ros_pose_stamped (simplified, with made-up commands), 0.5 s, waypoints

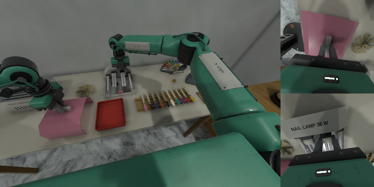R 687 0 70, -1 1 -100, 0 -100 -1, 31. L 434 293 103, 0 1 -100, 100 -6 0, 13. Base. Head -12 49. Camera 131 -14 482, 64 -13 -75, -20 -98 0
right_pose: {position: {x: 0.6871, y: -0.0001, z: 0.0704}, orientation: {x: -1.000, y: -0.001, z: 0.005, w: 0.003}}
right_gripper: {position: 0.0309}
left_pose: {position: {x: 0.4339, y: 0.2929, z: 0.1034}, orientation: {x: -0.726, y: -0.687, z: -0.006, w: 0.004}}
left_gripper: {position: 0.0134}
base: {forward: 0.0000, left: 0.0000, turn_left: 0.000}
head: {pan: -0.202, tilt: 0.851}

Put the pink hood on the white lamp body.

right_pose: {position: {x: 0.7044, y: -0.0010, z: 0.0704}, orientation: {x: -1.000, y: 0.003, z: 0.009, w: 0.003}}
right_gripper: {position: 0.0000}
left_pose: {position: {x: 0.4329, y: 0.2930, z: 0.1019}, orientation: {x: -0.727, y: -0.687, z: -0.005, w: 0.003}}
left_gripper: {position: 0.0002}
base: {forward: -0.0005, left: 0.0000, turn_left: 0.000}
head: {pan: -0.200, tilt: 0.851}
